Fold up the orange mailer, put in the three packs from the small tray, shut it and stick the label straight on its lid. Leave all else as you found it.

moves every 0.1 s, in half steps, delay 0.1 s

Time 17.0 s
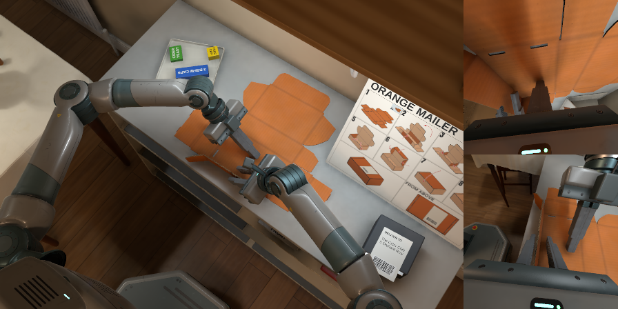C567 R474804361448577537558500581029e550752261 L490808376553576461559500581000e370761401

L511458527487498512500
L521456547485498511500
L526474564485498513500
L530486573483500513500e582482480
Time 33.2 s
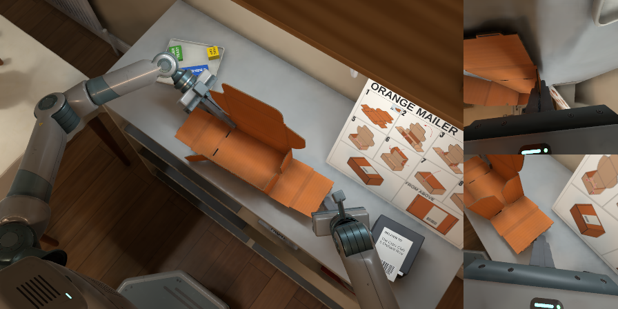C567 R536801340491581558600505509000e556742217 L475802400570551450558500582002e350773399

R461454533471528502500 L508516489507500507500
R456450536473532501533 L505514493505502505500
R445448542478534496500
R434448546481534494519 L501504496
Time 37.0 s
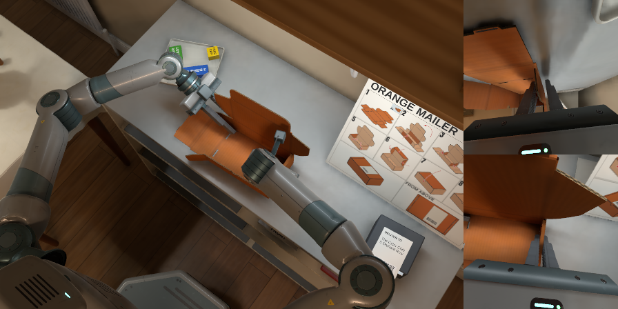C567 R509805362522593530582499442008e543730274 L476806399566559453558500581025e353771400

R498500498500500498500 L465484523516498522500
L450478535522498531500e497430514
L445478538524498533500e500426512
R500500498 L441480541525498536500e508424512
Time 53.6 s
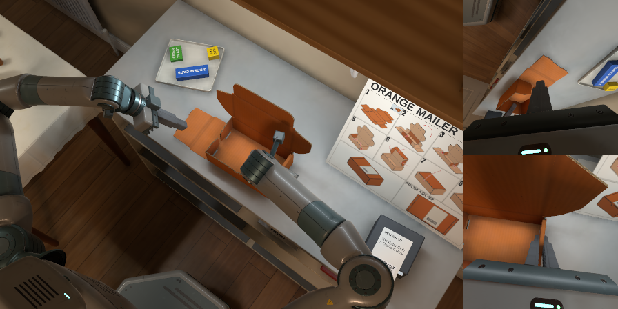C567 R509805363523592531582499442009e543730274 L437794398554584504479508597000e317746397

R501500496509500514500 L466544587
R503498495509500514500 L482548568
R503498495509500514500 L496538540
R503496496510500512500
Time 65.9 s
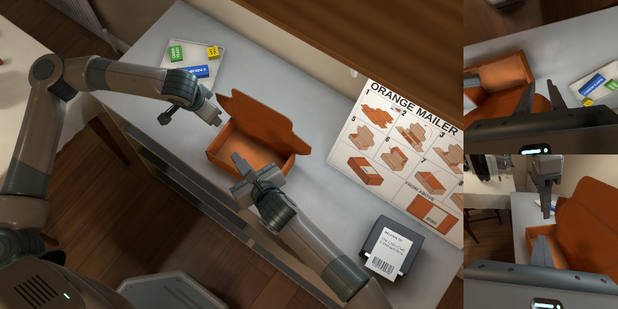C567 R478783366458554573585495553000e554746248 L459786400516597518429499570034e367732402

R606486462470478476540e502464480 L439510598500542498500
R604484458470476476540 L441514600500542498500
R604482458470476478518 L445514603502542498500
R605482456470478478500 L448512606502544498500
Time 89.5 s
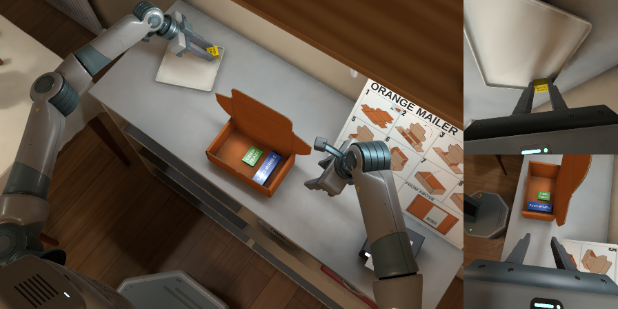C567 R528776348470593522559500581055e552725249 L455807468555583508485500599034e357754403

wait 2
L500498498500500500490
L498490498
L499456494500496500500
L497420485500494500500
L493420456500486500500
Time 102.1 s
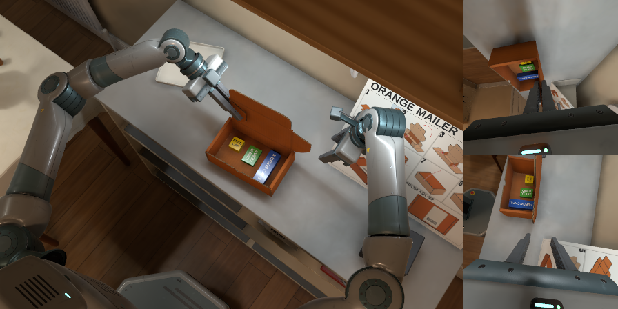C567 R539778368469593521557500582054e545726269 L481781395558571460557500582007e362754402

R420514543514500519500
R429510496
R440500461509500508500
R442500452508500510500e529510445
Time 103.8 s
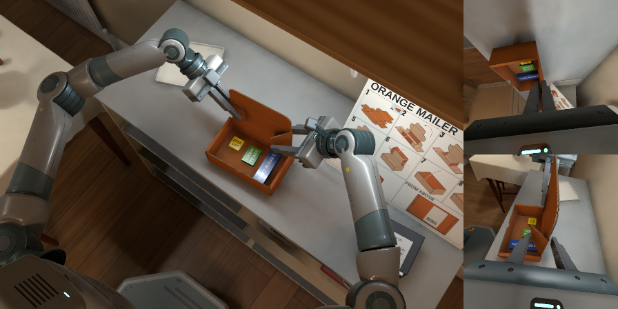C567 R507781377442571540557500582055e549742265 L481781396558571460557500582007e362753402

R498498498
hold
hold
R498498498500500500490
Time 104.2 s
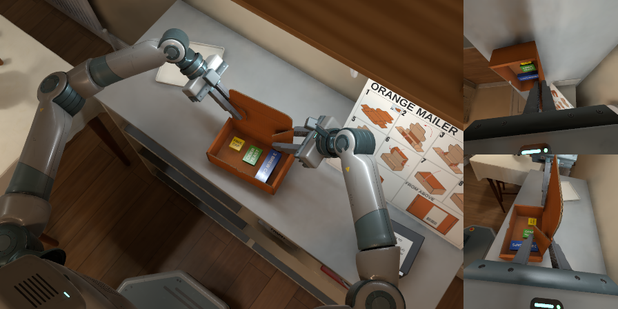C567 R507781377442571540557500582025e548742265 L481781395558571460557500582007e362753402

R498498498500500500492
R498498498500500500492
R498498498500500500492
hold
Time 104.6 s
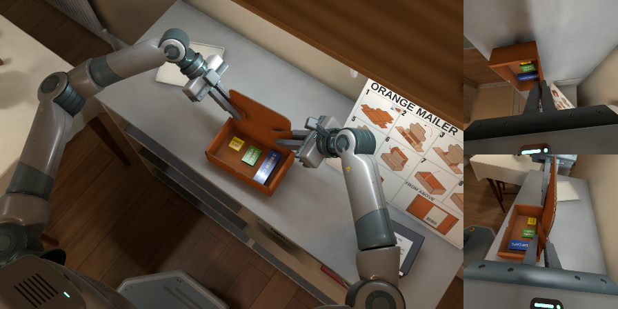C567 R507781377441571540556500583015e548742265 L481781395558571459558500582007e362753402

hold
hold
hold
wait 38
R498498500502502500533
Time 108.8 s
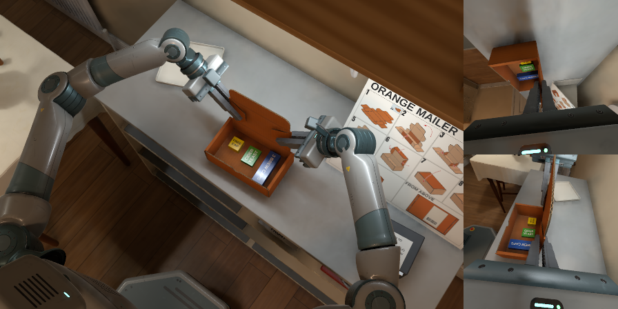C567 R507781377441571540556500583007e548742265 L481781395558571459558500581007e362753402

hold
hold
hold
R513492486497500493500
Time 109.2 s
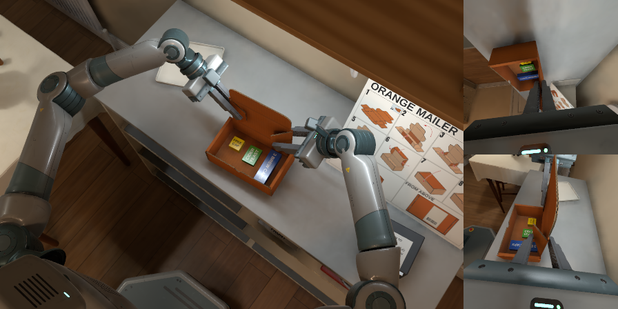C567 R507781377442570540557500582040e549742265 L481781396558571460557500582007e362753402

R537484467489500484500
R557474452483500474515
R563466449478500469500
R562460474484502470500
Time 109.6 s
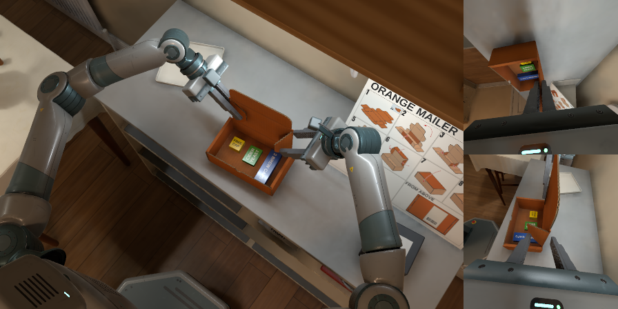C567 R514778372449579535557500582055e549738263 L481781395558571460557500582007e362753402

R560454516496506479500
R552448553509510485484
R536442575516512491500e475470544
R505438578518514491500
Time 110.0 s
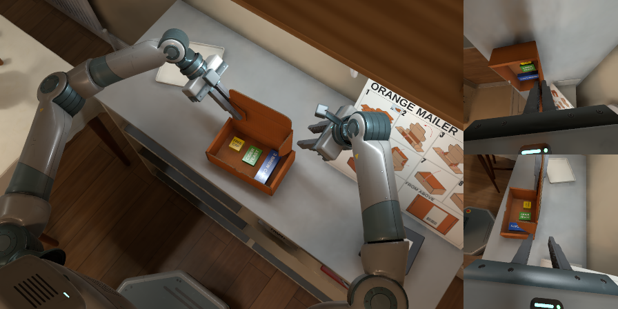C567 R525770375461585536560494580039e547729266 L481781395558571460557500582007e362753402

R469438573520514492500
R441440568520514490500
R428444563520514490500
R421448560520512492500
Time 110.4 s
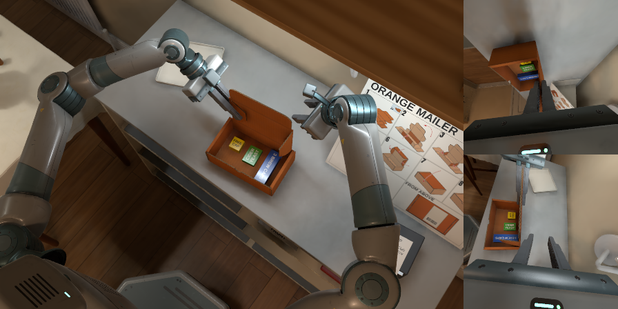C567 R518758390470581550566480572039e542721273 L481781395558571460557500582007e362754402

R415456556520512492500
R409462549520512492500
R402472541518514491500e472464527
R405482516515510495500e481466513
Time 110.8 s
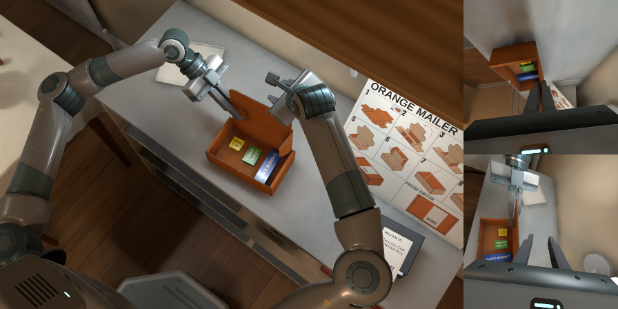C567 R504752399478577560570470565039e539717276 L481781396558571460557500582007e362754402

R423494478
R444506446504502499500
R455520432
R459536439
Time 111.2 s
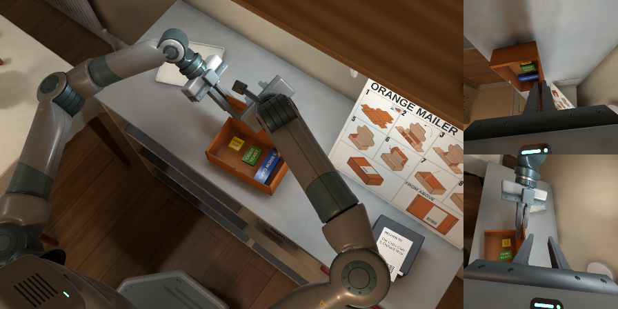C567 R491752394482574565572464560039e539710273 L481781395558571460558499581007e362754402

R466556454
R475560471
R485546483
hold
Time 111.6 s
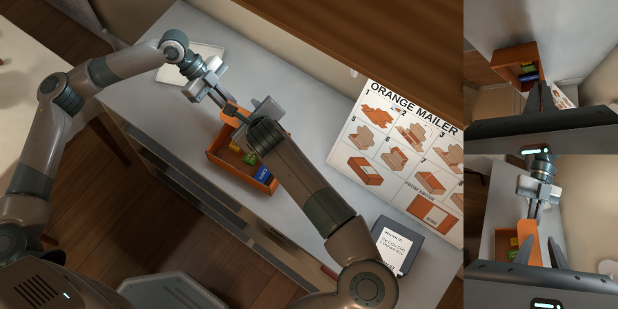C567 R487759388483573566572464560038e541712271 L481781395558571460559499581007e362754402

hold
hold
R498504498
L500496500498498500533
hold
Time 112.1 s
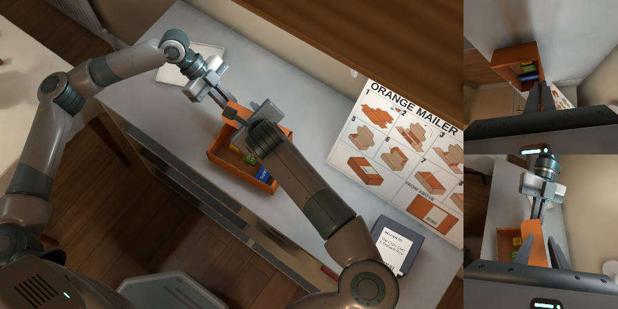C567 R486761388482574565572465560039e541714271 L481781395558571460558499582013e362753402

hold
hold
L482492509503498505500
L453484523509498514500
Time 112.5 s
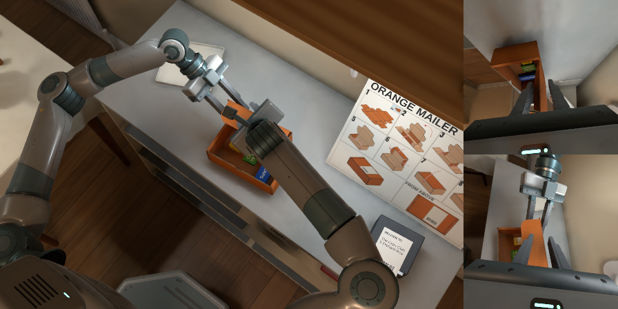C567 R486761388482574565572465561039e541714271 L481781395558571460557500582040e362753402

L431474537518496524515
L426468542522496531500
R500502500500500500500e499506506 L450480547517498526500e510444500
Re499502504 L486510560507506514500
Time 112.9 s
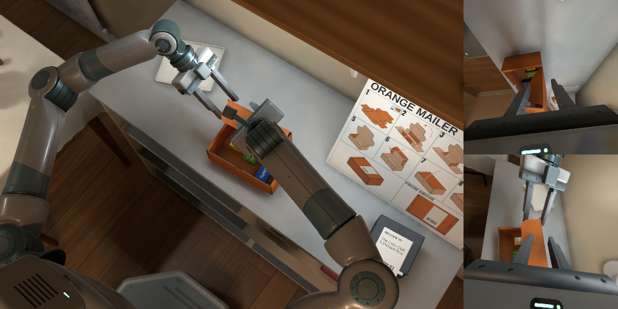C567 R486761388481574564572465561039e541714271 L471777401550580467555500583055e358746403

R502502500 L518540563498512502460
L538564555495516495460
L550572526494516491460
L554574495494516491484
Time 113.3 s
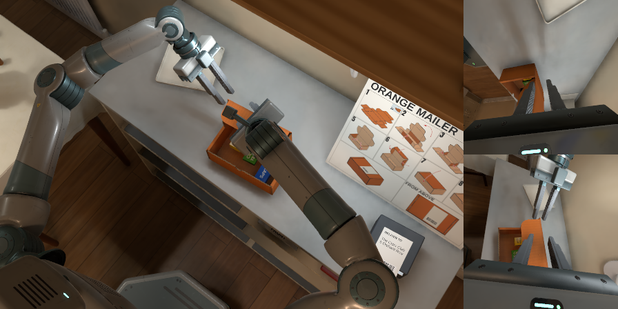C567 R486761388481574565572465561039e541713271 L472782412544583466560501580016e366745402

L557574471494516489500
L557572458494516491500
R490506490500498500500 L550562445494516491500
R471514474500496500500 L539548426492516490500e529542487
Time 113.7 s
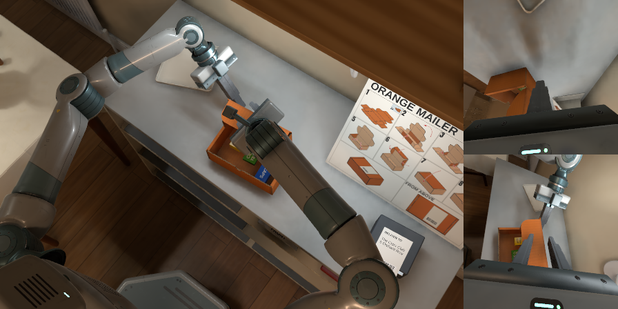C567 R486761388481574564572465561039e541713270 L483797408545578456569501572000e378757399

R455528460500494500495 L522530429494514491500
R450538453 L508514451
R458550455 L498502477
R467564459
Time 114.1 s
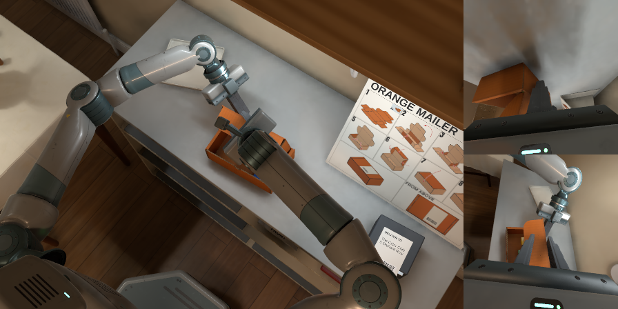C567 R480764382480574565570465562034e542714269 L487803398545574450574500567000e379761399

R478576469
R486588479e506542509
R493590493496500501505
R502588502
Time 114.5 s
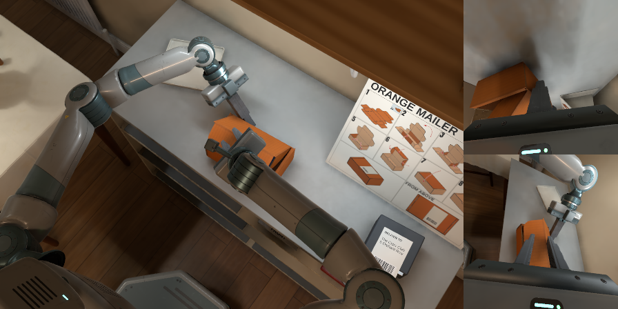C567 R474772374479573566570464562033e544717267 L487803398546575452574499568000e378761399

R506580511496500499514
R499548504
R500530500
hold
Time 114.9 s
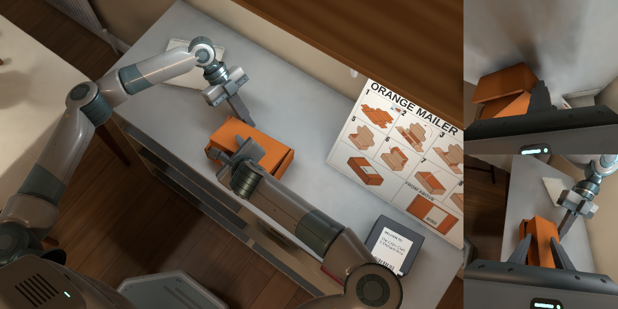C567 R474785374479574564569465563050e545725269 L487803398545574450574500567000e378761399

hold
hold
R498504500489494506500
R493504496477484514515
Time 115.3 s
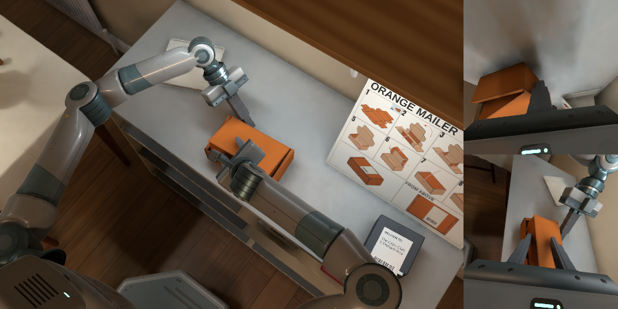C567 R473787374479574564569465563051e545726269 L487803397545574451574499567000e378761399

R487504491470478518500
R486502487467476520516
R484508480469476520500
R484514480472476519507
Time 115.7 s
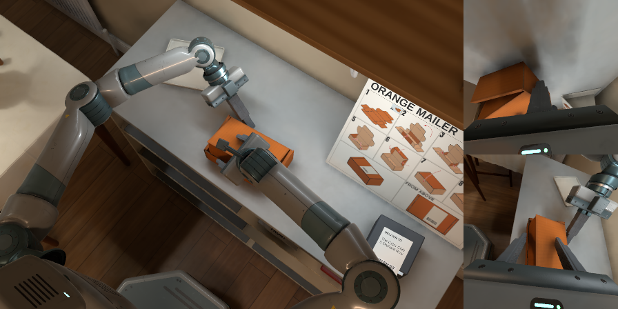C567 R472788373465580549564483575076e544725271 L487803397545574450574500567000e378761399

R487522483481482514500
R490522490488488510500
R495524493
R497522495
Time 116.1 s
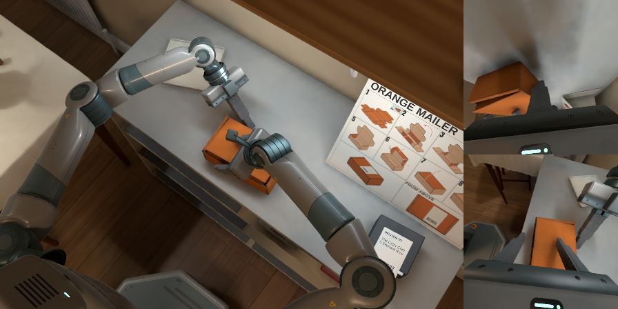C567 R470790370453582533556499583083e544731274 L487803397545574450574500567000e378761399

R498516498
hold
hold
hold
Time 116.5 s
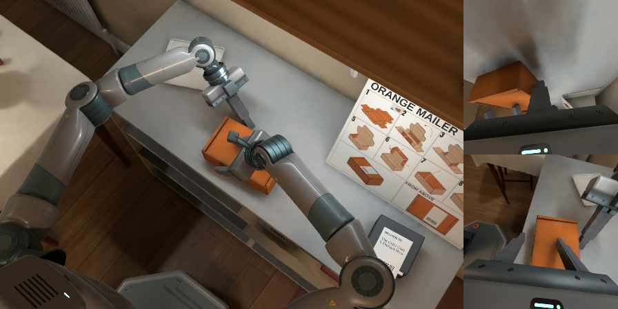C567 R470793370452582533555499583083e544733274 L487803397545574450574500567000e378761399

R514476482503500495500 L506468509
R531452466508502489500e517460455 L509438518502498500500
R559448442513502484500 L491418515503490505500
R577470424516502481500 L464422499505480507500
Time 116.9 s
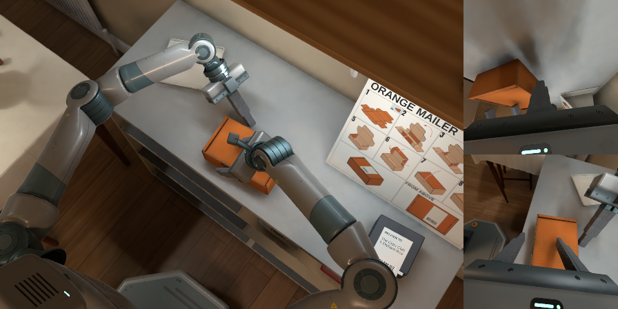C567 R472790368455582534555496583083e545730271 L488798399545574450574500567000e380759399

R586490415518502481500 L438436483508474510500
R589498414518502481500 L426448471508472510500e407466518
R591500414516502481500 L424454462508474510500e403460513
R593500415516500481500 L428458463507476507500e419466508
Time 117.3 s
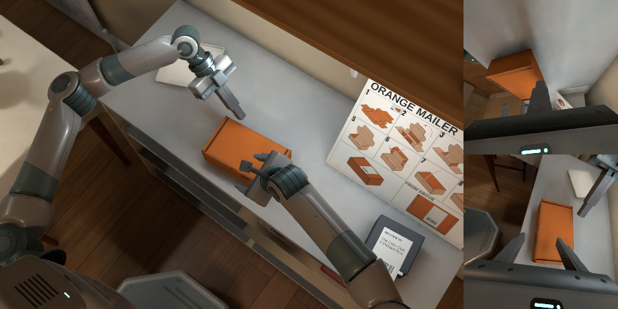C567 R487786354465582544555480581083e552727250 L479786397547579461564500577000e367751402

R593502415516500481500 L450470474505484505500e448478504
R591500414516502483460
R591502414516502483460e500522367 L493498496500498502500
R593496415516502483460
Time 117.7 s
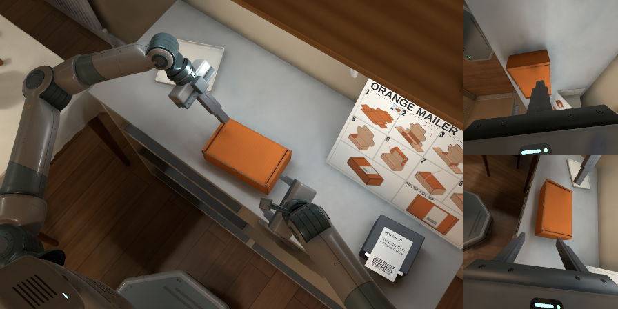C567 R503786339475581553553465577078e556730225 L470781392549582469554499584000e355747403

R591494414516502481481
R589494414516502481500
R589494414516502481500 L498498498
R591494414516502483500
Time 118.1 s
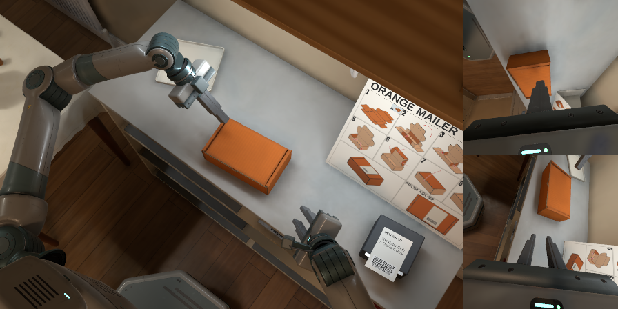C567 R520786323484577562549451572028e553735199 L470781393548582469554500584000e355746403

R589492414516502483500
R589492414514502482500
R587490413514502482500
R587490413516502483500
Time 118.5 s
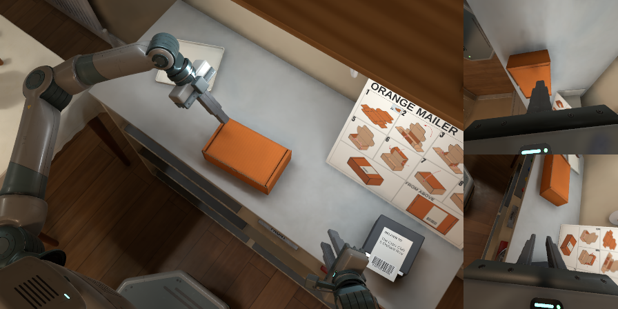C567 R537785308493571570544439566028e545741176 L470781392548582469554500584000e355747403

R587490413516502483500
R589492414516502483500e435526416
R590498418516502481500e441528429
R586502428518502481500
